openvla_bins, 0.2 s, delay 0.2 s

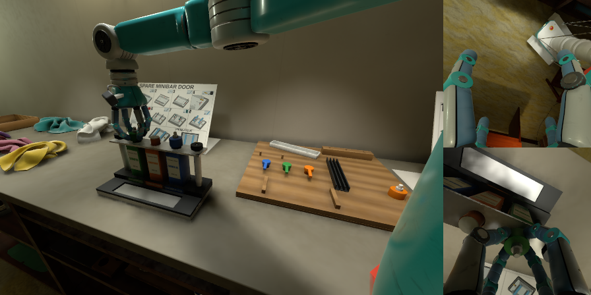R -235 -37 476, 0 92 40, -77 -25 59, 26, tips 0 -20 124, 20 0 123, 0 19 123, -19 0 123. L -403 -55 -152, 0 92 39, 70 -28 66, 126, tips 0 73 123, 73 0 123, 0 -73 123, -73 0 123. Base. Head -46 23. Camera 1110, 0 -92 -39

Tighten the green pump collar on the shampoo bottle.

128 128 128 128 128 128 54 128 119 131 139 128 132 129 140 133 116 128 133 128 128 128 128 128 128 255 128 128 128 128 128 128 128 128 128 128 128 128 128 128 128 128 128
